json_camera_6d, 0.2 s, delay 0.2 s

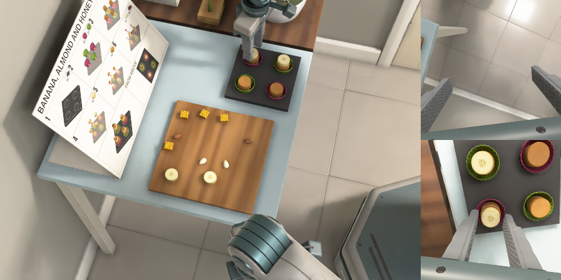R 111 -239 1510, 2 45 89, -53 76 -37, 40. L 75 264 1037, 2 45 89, 27 86 -44, 128. Base. Camera 1307, -2 -45 -89
{"right": {"position": [0.111, -0.239, 1.510], "rotation": [0.846, 0.466, -0.258, -0.532, 0.760, -0.373], "gripper": 0.040}, "left": {"position": [0.075, 0.264, 1.037], "rotation": [0.962, -0.254, 0.103, 0.273, 0.857, -0.438], "gripper": 0.128}, "base": [0.000, 0.000, 0.000]}

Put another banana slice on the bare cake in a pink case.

{"right": {"position": [0.097, -0.215, 1.465], "rotation": [0.846, 0.466, -0.257, -0.532, 0.761, -0.372], "gripper": 0.040}, "left": {"position": [0.075, 0.264, 1.037], "rotation": [0.962, -0.254, 0.104, 0.273, 0.857, -0.437], "gripper": 0.128}, "base": [0.000, 0.000, 0.000]}
